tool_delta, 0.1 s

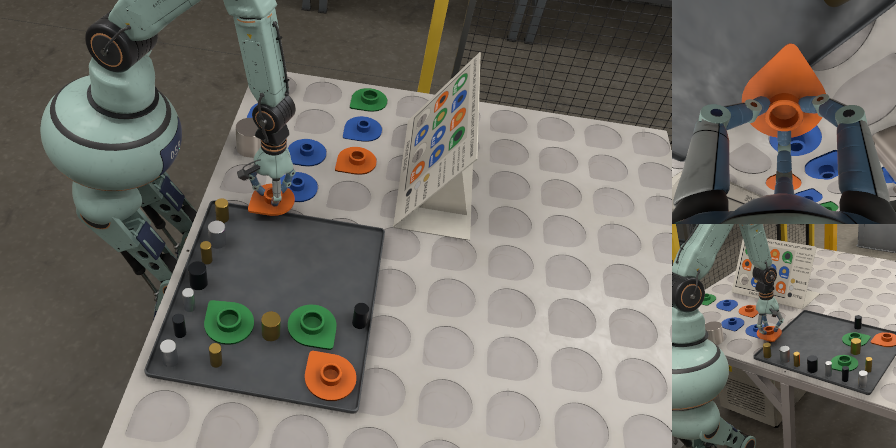R -64 1235 1213, 0 100 -1, -22 1 98, 38, tips 0 -26 146, 23 14 146, -23 14 146. Base. Camera 1292, 5 74 67, 100 -7 0

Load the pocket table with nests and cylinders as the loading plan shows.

R469557497499500500485t500515493i480489491m518489491 B500500500
